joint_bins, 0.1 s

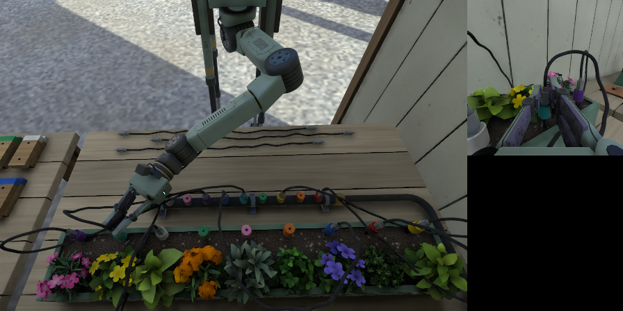R joints -26 104 109 94 14 -37 57, 950 -298 175, 85 -52 -1, -52 -85 0, 14. Torso joints 594. Base. Camera 1123 -18 716, -56 -1 -83, 1 100 -2

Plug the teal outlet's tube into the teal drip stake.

128 129 128 128 127 128 128 0 128 128 128 128
